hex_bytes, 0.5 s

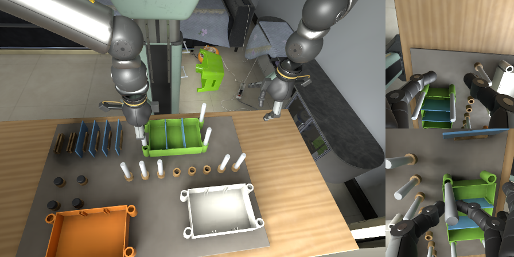R -115 524 344, -2 100 4, -13 -4 99, 11, tips 0 -14 145, 23 79 145, 0 15 146, -23 78 145. L 281 474 416, 0 100 1, 12 1 -99, 38, tips 0 29 145, 23 -103 129, 0 -27 147, -23 -103 129. Base. Camera 1458, 7 82 56, 100 -9 0

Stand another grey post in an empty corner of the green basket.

8077E490D7CD8057FFFFE800800800800800800800800800800800800800800800800800800B22800800800800800800800800800800800800800800800
